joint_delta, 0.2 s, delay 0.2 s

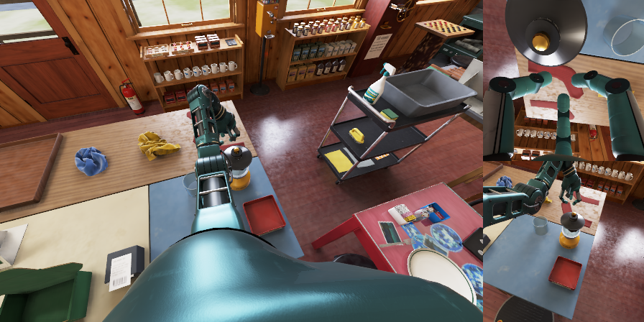R joints 5 54 60 -42 -112 -87, 636 -116 1125, 15 -2 -99, 36 93 4, 30, tips 0 -27 151, 18 11 150, -18 11 150. Torso joints 825. Camera 99 -22 1710, 55 -18 -81, -31 -95 0

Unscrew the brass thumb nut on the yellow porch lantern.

R537501509484502354515t500496502i508505502m492505502
